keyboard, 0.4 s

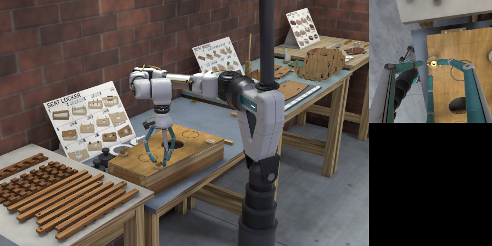R -78 838 1687, 0 100 0, -29 0 96, 47, tips 0 -29 199, 28 13 199, -25 15 199. Base. Camera 971, 0 37 93, 100 -1 0

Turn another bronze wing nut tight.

> d3 s21 e48 index -1 2 0
